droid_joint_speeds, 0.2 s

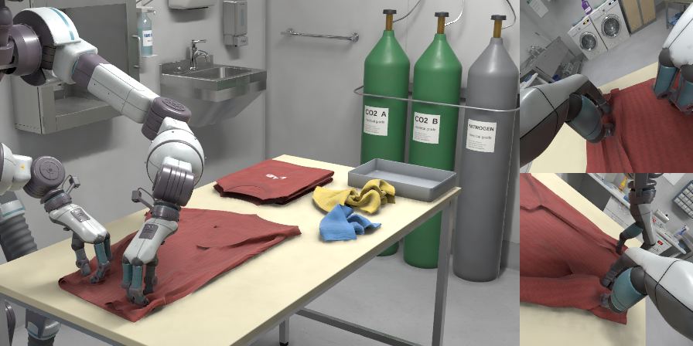R joints 100 56 -105 120 31 -60 80, 643 -182 23, -1 -1 -100, 100 9 -1, 17, tips 22 42 152, 30 79 154, 6 80 154. L joints 91 8 -77 59 85 -53 -33, 823 -191 22, 0 -1 -100, -25 97 -1, 25, tips 22 -35 152, 30 -80 154, 6 -80 154. Torso joints 470. Base. Camera 1918 -1256 764, -56 77 -29, 81 59 0

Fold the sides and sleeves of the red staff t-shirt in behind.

[-0.01, 0.01, 0.00, 0.03, -0.02, -0.01, 0.01, 1.00, 0.008, 0.074, -0.026, 0.000, -0.047, -0.018, 0.000, -0.026, -0.010, 0.00, 0.00, 0.00, 0.00, 0.00, 0.00, 0.00, 0.78, 0.000, 0.000, 0.000, 0.000, 0.000, 0.000, 0.000, 0.000, 0.000, 0.000, 0.000, 0.000, 0.00]
